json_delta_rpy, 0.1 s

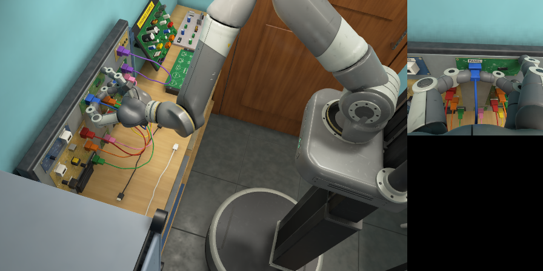R 742 138 1178, 97 0 -23, 0 -100 0, 11, tips 0 -18 157, 30 96 176, 0 16 158, -30 95 176. Base. Camera 341 651 1946, 8 -56 -83, -94 -31 11

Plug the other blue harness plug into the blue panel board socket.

{"arm": {"grip": 0.00, "thumb": {"thumb_x": 0.0, "thumb_y": -13.5, "thumb_z": 7.0}, "index": {"index_x": 0.0, "index_y": 1.2, "index_z": -0.2}, "middle": {"middle_x": 0.0, "middle_y": 19.5, "middle_z": 11.5}, "ring": {"ring_x": 0.0, "ring_y": 1.6, "ring_z": 0.1}}}
